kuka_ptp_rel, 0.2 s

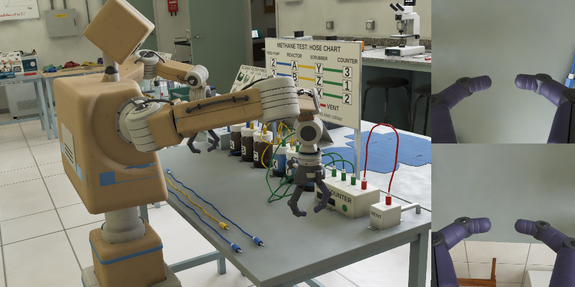R joints 109 41 -117 90 -74 12 138, 435 -346 75, 0 0 -100, 100 1 0, 26, tips 0 -22 130, 0 21 131. L joints 111 39 -120 90 -72 14 134, 437 338 79, -1 0 -100, -99 10 1, 26, tips 0 22 130, 0 -21 131. Torso joints 443. Base. Camera -272 -1297 629, 41 87 -28, 90 -44 -7

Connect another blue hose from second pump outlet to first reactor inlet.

L: GRIP(25.8)
SET_base({forward -35.2, left 18.7, turn_left 0.00})
